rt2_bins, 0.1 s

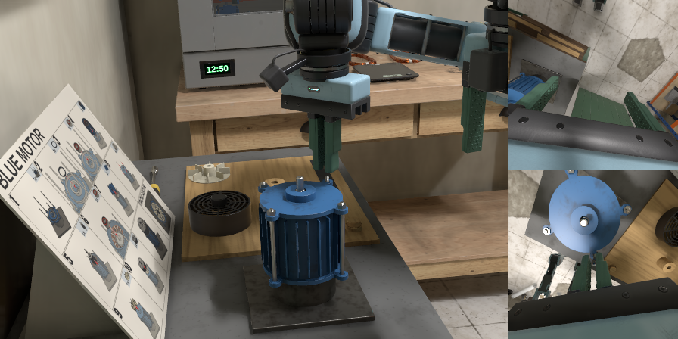R 533 -91 183, 0 0 -100, 54 -84 0, 9. L 430 144 251, 0 0 -100, 0 100 0, 110. Base. Camera 837 624 479, -25 -90 -36, -95 29 -6

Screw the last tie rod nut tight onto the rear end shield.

0 128 128 128 128 128 128 240 128 128 128 128 128 128 0 128 128 128
